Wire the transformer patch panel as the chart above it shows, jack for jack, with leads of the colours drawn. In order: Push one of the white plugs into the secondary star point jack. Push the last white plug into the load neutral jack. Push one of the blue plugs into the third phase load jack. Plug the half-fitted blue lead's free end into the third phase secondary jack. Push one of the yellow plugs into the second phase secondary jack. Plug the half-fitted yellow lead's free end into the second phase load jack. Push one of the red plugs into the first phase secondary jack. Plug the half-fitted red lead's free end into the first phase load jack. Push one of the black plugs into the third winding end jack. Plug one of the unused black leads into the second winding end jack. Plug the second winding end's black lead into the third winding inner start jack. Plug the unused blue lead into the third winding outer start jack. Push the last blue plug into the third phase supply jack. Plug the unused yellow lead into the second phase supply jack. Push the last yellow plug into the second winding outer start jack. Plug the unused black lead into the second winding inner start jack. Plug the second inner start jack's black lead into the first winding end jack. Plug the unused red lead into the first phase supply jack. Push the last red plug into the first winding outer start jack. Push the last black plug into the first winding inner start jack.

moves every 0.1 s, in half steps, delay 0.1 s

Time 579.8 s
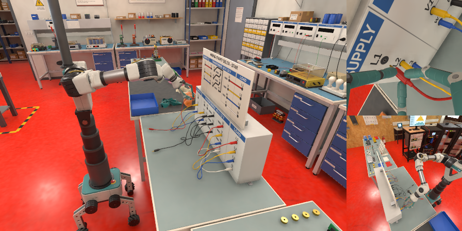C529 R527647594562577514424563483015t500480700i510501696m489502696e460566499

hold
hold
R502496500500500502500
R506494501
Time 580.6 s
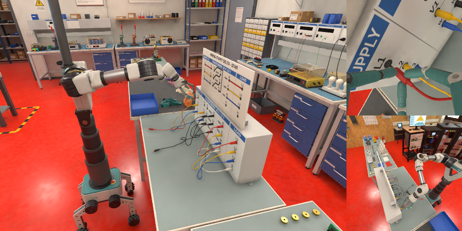C529 R530647595561578513423562483015t500480700i510501696m489502696e460566500

R514496503
R513496505
R515496506
R515496506
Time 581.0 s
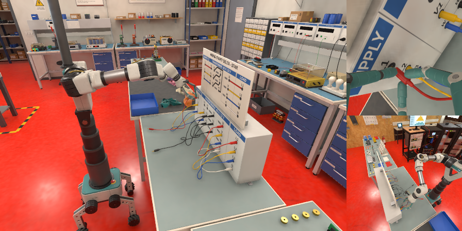C529 R532647595560579513423562483015t500480700i510502696m490502696e460567502

hold
R507498504
hold
hold
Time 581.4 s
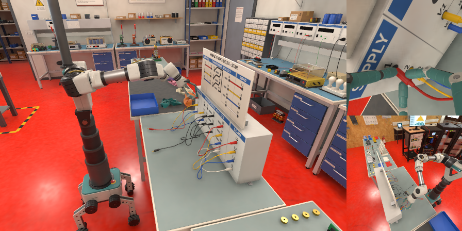C529 R534647596560579513423562483015t500480700i510503696m490504697e460567503

hold
R500500500504500483500t500504500i505505503m495504503
R498504500507500465500t500506498i498501501m502501501
R492508498511500447500t500513495i488494496m512494496
R486512499514500437500t500499500i502502501m498502501
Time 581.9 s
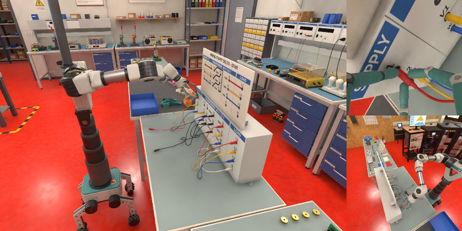C529 R535646596566574514428568484016t500484699i512506698m488507699e460568501

R482512500517500432500t500495502i504504502m497503502e507570489
R477516500517498430500i505505503m497504502e505596495
R467518500517498430500i502502501e501616496
R459518498517498432500i500499500m500500499e496630501
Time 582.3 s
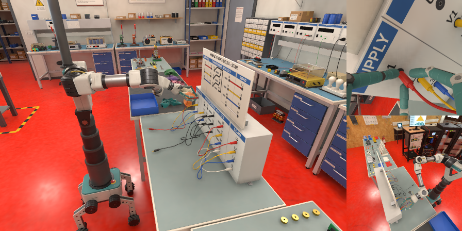C529 R535647595587545518456589490021t500484699i514509700m485509700e461579499

R460516496515498440500i499499499e489626501
R464514497513498450500e487602509
R473508500509500465500m500499500e489566510
Re494534507
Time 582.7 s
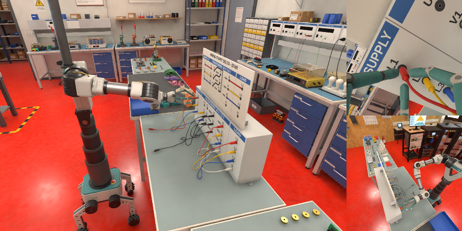C529 R530648595597512522488599497020t500483699i514508699m486509699e460598499

hold
hold
hold
hold
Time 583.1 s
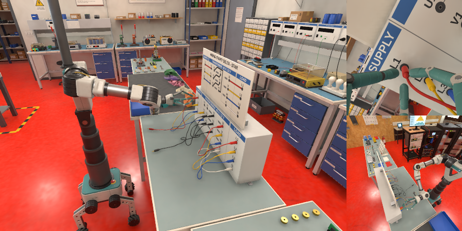C529 R528648595598503522497600500020t500483699i514508699m486508699e459602500

Rt500504500i496498500m504498500
hold
Rt500504500i496498500m504498500
R498498501t500504500i496498500m504498500
Rt500504500i496498500m504498500
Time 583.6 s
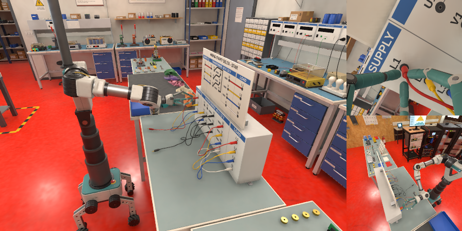C529 R528648595598503522497600499012t500488699i511506699m490506699e459602500

Rt500504500i501500500m504498500
R498498501t500504500m504498500
Rt500504500m499500500
Rt500504500
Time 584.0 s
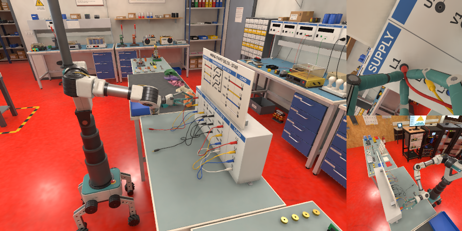C529 R528648595598503522497600499005t500493699i510506700m494504700e459602500

Rt500501499i498499499m502499499
Rt500504498i493496497m509495497
Rt500508496i488493495m513492495
Rm512493495
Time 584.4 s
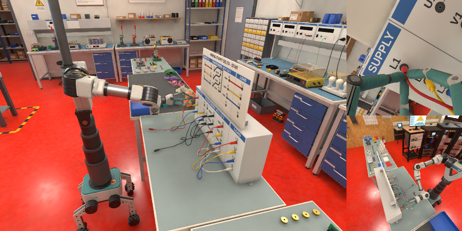C529 R528648595598503522497600499002t500495699i510505699m494503699e459602500

Ri488494496
Rm512494495
R498498500t500508497
R500496500i488494495
R504494501
R508494502
R514494503
R519496505t500508497i487493495m513493494
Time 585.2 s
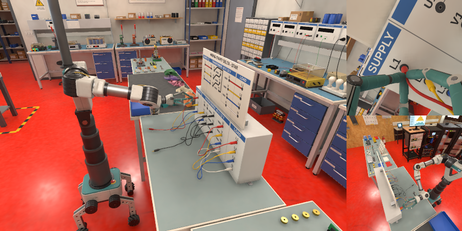C529 R529648595598503522497600499000t500497698i509505699m495502699e459602500

R526496504
R528496503
R530498503
R529498501
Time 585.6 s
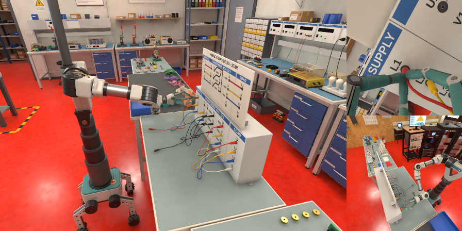C529 R531647595598503522497600499000t500497698i509503698m495501698e459602501

R527498500
hold
hold
R515498500m513495496
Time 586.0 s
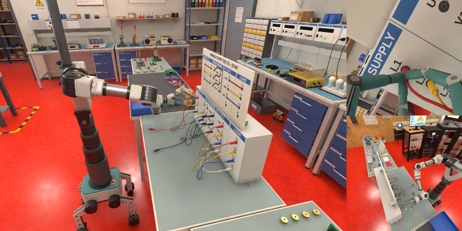C529 R531647596597504522497600499000t500496698i508502697m494501697e459602501

R505498497t500502499i494499499m507499499
R491496494500500500500t500490501i504505501m495506501
R476494490500500502500t500482501i511509502m486511502
R456486487499500506500t500482501i512510502m486512502e502486482
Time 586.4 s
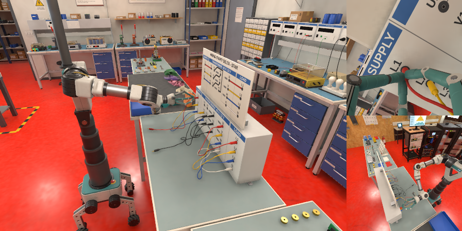C529 R531647595597504522496600499003t500493698i509503697m493501697e459602500

R435474488498500510500t500491501m490507502e504478476
R419456484497500520500i503502501m497502501e506462467
R412446480496500534500e507448454
R412448474501502562500e505436429
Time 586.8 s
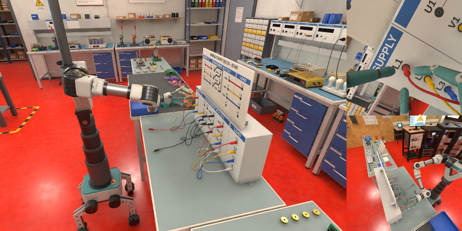C529 R523645593597509522491600498036t500476700i521512699m479513700e460599496

R411460468508502591500e500426416
R418480465514504611500
R424498465518508620500
R432514467523520621500
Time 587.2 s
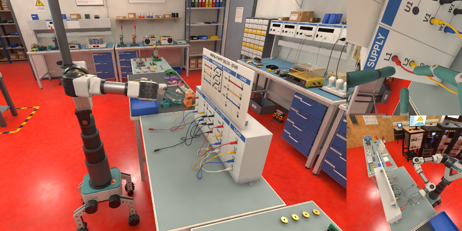C529 R509641588585548522450587502035t500476700i521512700m479512700e461588484

R440522468528534618500
R445528472533554609500
R451530475531574598500
R454532476525590589500e498518491
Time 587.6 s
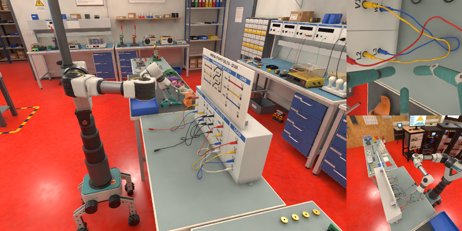C529 R497647582542588523410537524035t500476700i521512700m479512700e459583474

R458532479519598579500e498522493
R460532480513604573500e498520493
R462532478506610567500e499522498
R466532479499612564500e499520498
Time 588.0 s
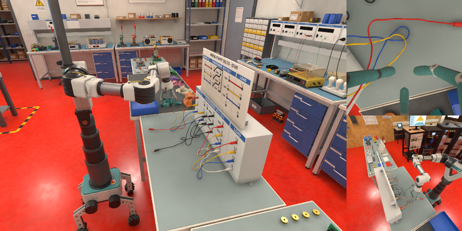C529 R488653578509597522429491570035t500476700i521512700m479512700e459586473

R467532482493614560500e499520498
R467532482488614557500e499518498
R467530484483616553500e499516498
R467530484477616552500e499514498
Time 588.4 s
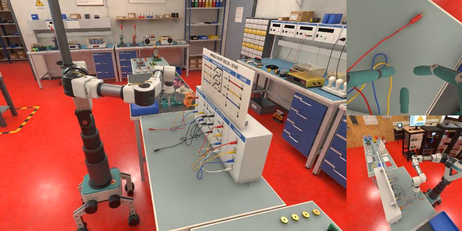C529 R481659574489597521491478597035t500476700i521512700m479512700e458589473

R469530484473616551500e499512498
R471530484469616548500e499510498
R471530483466614547500e499510498
R469530484462614546500e499508498
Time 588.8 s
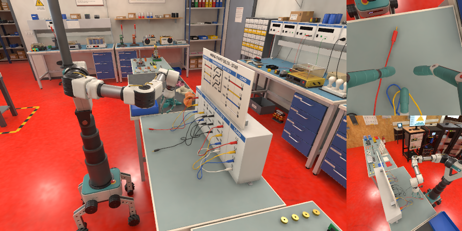C529 R476664572474594520557498582035t500476700i521512700m479512700e458591473

R469530484458612545500e499506498
R471528484454610542500
R473526485453606540500
R476522488456592534500
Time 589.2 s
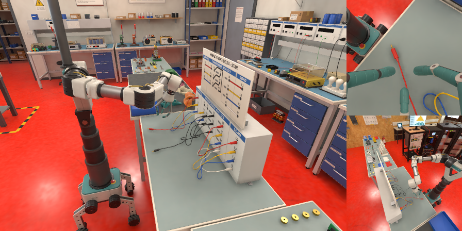C529 R470669569462591519590531530035t500476700i521512700m479512700e458592472

R480518491462576530500
R483514494472558522500
R486510497480542516500
R492504498487524509500
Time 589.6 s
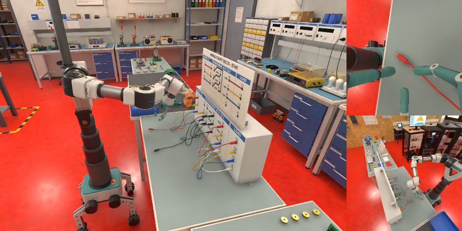C529 R467672567455587519585548479035t500476700i521512700m479512700e458593472

hold
hold
hold
hold
